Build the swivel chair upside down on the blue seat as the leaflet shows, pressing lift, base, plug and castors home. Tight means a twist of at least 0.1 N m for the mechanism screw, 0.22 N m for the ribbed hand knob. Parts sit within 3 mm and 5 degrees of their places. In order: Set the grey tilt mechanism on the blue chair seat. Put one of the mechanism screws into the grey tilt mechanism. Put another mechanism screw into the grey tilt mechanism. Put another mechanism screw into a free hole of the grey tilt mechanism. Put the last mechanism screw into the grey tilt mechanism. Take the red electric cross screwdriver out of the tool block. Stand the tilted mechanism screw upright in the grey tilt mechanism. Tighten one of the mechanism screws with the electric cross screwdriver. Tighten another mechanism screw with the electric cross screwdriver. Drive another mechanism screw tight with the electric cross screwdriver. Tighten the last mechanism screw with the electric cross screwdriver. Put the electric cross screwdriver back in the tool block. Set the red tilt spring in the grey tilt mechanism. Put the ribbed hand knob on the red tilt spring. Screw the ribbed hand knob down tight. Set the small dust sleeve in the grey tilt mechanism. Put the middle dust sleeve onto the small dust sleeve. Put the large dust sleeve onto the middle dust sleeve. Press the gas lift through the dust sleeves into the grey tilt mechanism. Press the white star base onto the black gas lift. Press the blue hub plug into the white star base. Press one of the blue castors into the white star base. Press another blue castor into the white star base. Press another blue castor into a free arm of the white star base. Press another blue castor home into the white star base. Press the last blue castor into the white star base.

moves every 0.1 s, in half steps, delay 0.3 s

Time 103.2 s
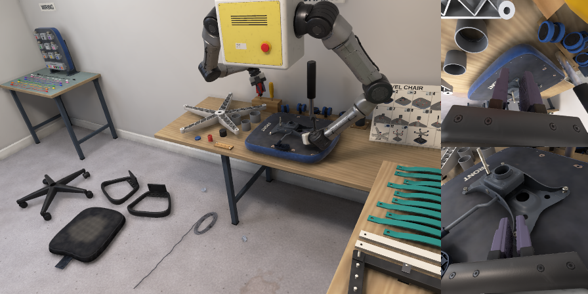C531 R577723629475535590596499527010e640645574 L537702736527592470596471499019e464643697

hold
hold
hold
R500502500
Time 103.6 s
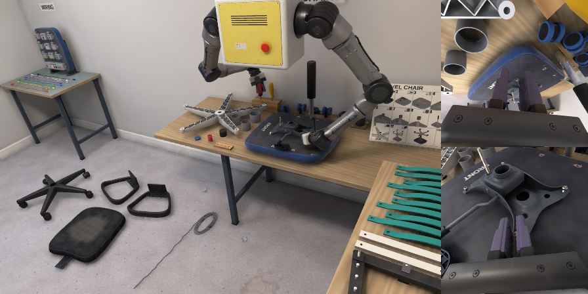C531 R577723629475535590596499527010e640645574 L537702736527592470596471499019e464643697

R500504500
R500506500
R500500500
hold
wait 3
